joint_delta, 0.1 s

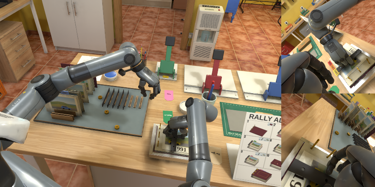R joints 58 39 -36 65 95 -90 -71, 646 -166 58, 0 0 -100, -16 99 0, 9, tips 17 28 108, 25 62 109, 6 44 64, -13 42 58. L joints 84 36 -54 69 98 -74 -27, 669 -5 229, 1 3 -100, -25 97 3, 13, tips 17 -32 123, 25 -62 125, 6 -61 124, -13 -41 66. Torso joints 555. Base. Camera 12 -329 870, 66 37 -65, 50 -86 3

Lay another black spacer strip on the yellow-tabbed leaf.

R504502503502502495505491t501510496i499490495m500501499r500500499 Lt500500500i500500500m500500500r500500500 B500500500
